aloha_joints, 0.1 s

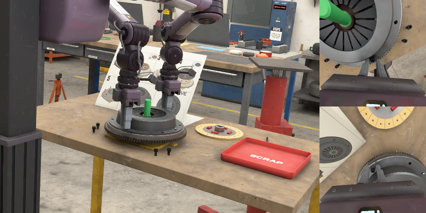R joints 80 18 -106 69 -68 -3 -4, 533 -100 874, 0 0 -100, -56 -83 0, 20. L joints 85 -12 -119 95 -63 -7 -18, 289 -96 874, 0 0 -100, -56 -83 0, 21. Torso joints 824. Base. Camera -870 -909 1296, 83 50 -24, 53 -84 9
[1.485, -0.203, -2.072, 1.652, -1.095, -0.125, -0.318, 0.19, 1.389, 0.316, -1.859, 1.209, -1.185, -0.049, -0.063, 0.18, 0.824, 0.000, 0.000, 0.000]

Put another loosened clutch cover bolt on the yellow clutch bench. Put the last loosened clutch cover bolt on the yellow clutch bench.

[1.498, -0.205, -2.085, 1.656, -1.076, -0.116, -0.418, 0.00, 1.375, 0.322, -1.834, 1.208, -1.198, -0.065, 0.032, 0.00, 0.824, 0.000, 0.000, 0.000]
